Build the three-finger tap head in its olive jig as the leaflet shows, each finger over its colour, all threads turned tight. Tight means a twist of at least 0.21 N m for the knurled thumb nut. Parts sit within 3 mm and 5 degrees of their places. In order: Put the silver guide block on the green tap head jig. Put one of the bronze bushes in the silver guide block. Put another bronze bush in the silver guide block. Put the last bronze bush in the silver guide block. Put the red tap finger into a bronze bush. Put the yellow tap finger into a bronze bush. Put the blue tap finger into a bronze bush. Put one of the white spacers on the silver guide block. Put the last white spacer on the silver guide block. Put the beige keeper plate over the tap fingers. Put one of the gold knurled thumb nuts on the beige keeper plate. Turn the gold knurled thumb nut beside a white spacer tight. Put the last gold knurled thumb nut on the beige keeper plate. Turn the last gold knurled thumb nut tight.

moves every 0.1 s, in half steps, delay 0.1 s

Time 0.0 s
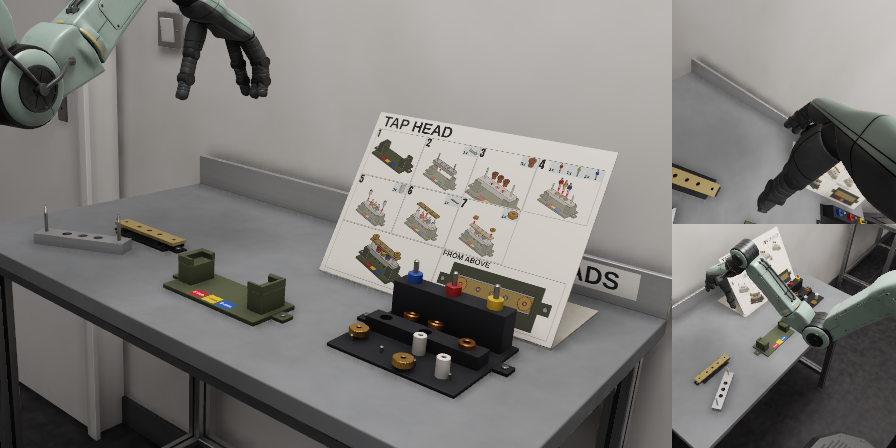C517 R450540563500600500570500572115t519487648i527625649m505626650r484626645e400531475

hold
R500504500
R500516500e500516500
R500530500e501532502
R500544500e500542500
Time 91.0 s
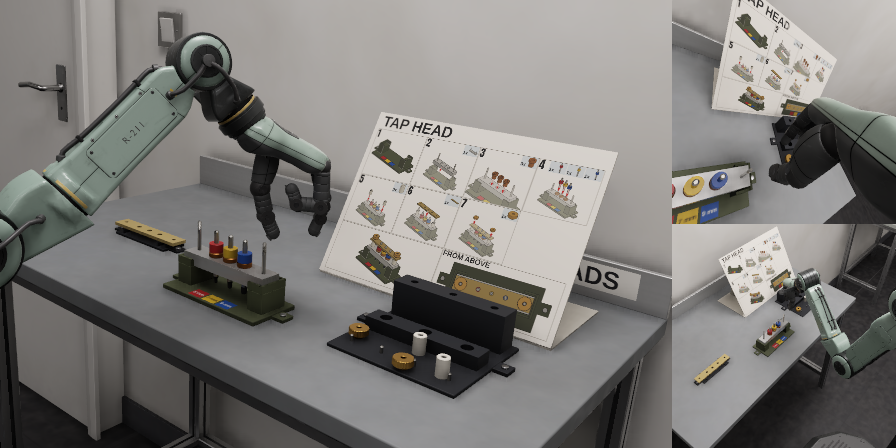C517 R490578495506600501597494522024t519526649i520586650m508553588r487548579e401572442

R551520471499538498500m500499502
R554522471499538498500
R555522470500538497500
R557524468502536499500
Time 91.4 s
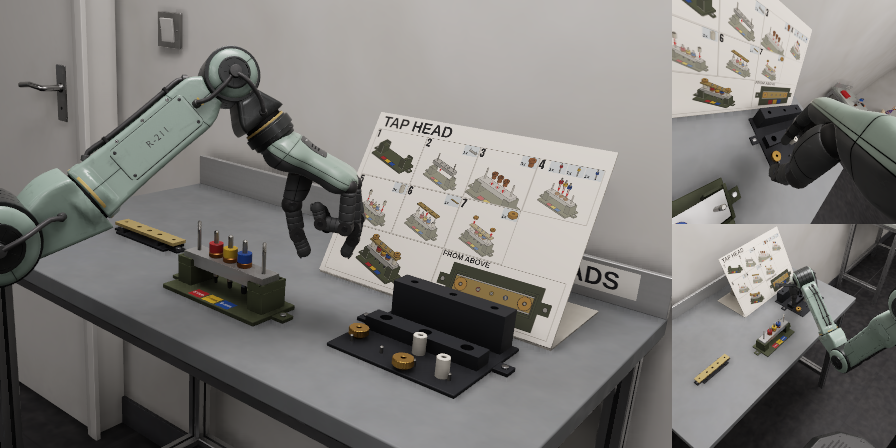C517 R502582489506600499600494493024t519526649i520586650m508552590r487548579e405570444

R558526467500536500500
R561526464499538498500
R564526465499538498500
R564526465499536498500
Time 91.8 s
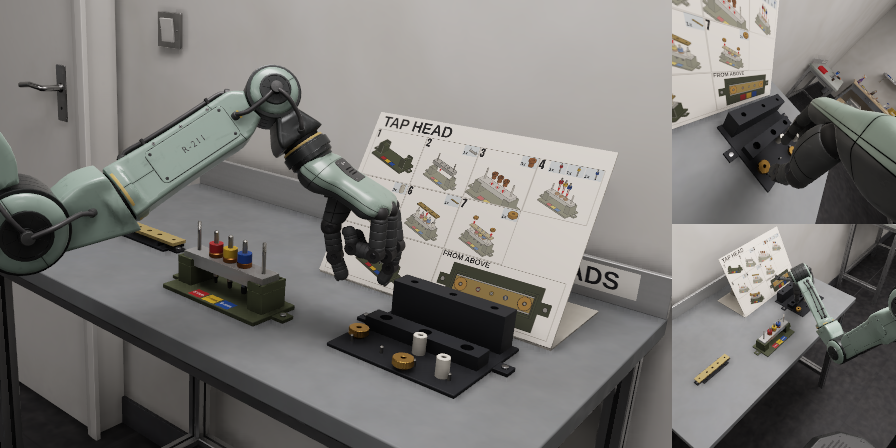C517 R515588481506600498593494465024t519526649i520586650m508552590r487548579e413567447

R561524464499532498500
R556518467499528498500
R549512472500524500500
R537508479502516499500
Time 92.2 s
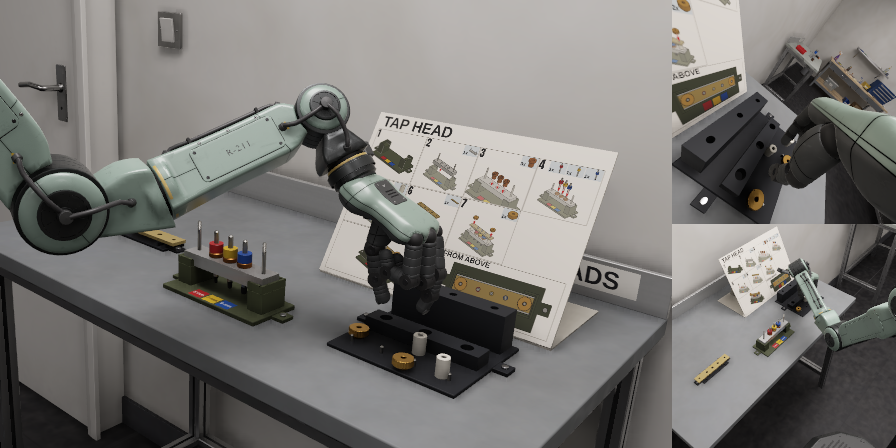C517 R528593473505600496583494444024t519526649i520586650m508552590r487548579e423561450

R525504487500510497500
R512502493
hold
hold
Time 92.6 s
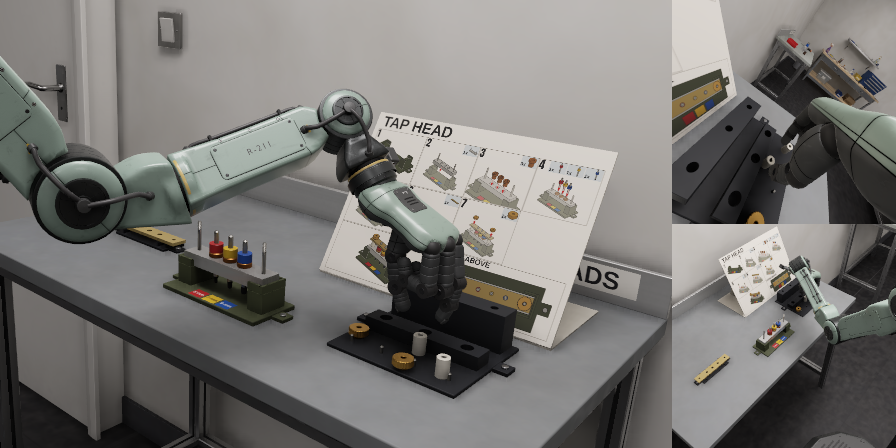C517 R533594470506600496579493438024t519526649i520586650m508552590r487548579e428557450

hold
R501516502t500505500i500495500
R501532502500500503500t500507500i500494500
R500540500i500493500
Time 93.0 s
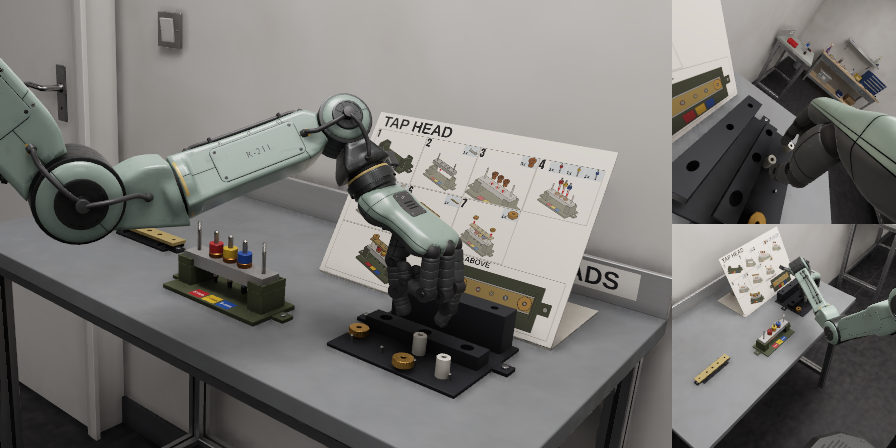C517 R533596471505600496579493439020t520529649i520583650m508552590r487548579e428557450

R502540499500500500500t500506500i501493500
R502532499t500505500i501493500
R500518497t500505500i501493500
Rt500506500i501493500
